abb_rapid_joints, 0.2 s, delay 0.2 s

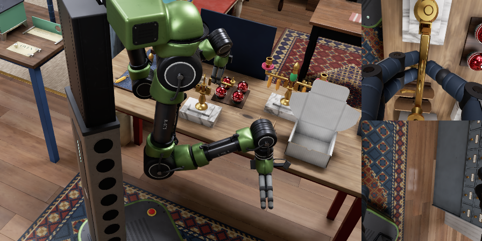R joints 20 -13 128 0 -103 100, 343 -412 160, -17 -61 -77, -51 -62 60, 126, tips 0 -75 146, 12 74 147, -12 74 147. L joints -16 4 125 -33 -104 -138, 467 166 224, -4 0 -100, 75 66 -3, 4, tips 0 11 145, 12 -9 146, -12 -9 146. Torso joints 673. Base. Camera -312 -1025 1221, 34 67 -66, 91 -41 5
T_ROB_R: MoveAbsJ [20.5,-12.6,127.6,0.2,-102.9,99.7], vmax, fine, tool0;
T_ROB_R: g_MoveTo 126.1;
T_ROB_R: Set_thumb [0.0,-74.9,145.6];
T_ROB_R: Set_index [11.5,73.7,146.7];
T_ROB_R: Set_middle [-11.5,73.7,146.7];
T_ROB_L: MoveAbsJ [-16.4,3.8,124.5,-33.2,-103.7,-138.3], vmax, fine, tool0;
T_ROB_L: g_MoveTo 3.6;
T_ROB_L: Set_thumb [0.0,11.3,144.7];
T_ROB_L: Set_index [11.5,-9.4,146.3];
T_ROB_L: Set_middle [-11.5,-9.5,146.3];
Set_torso [673.0];
Set_base [0.0,0.0,0.0];

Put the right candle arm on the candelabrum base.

T_ROB_R: Set_thumb [0.0,-74.8,145.6];
T_ROB_R: Set_index [11.5,73.6,146.8];
T_ROB_R: Set_middle [-11.5,73.6,146.8];
T_ROB_L: MoveAbsJ [-14.7,2.9,124.3,-30.2,-102.6,-137.5], vmax, fine, tool0;
T_ROB_L: g_MoveTo 0.0;
T_ROB_L: Set_thumb [0.0,-11.8,132.6];
T_ROB_L: Set_index [11.5,11.4,135.5];
T_ROB_L: Set_middle [-11.5,10.6,135.5];
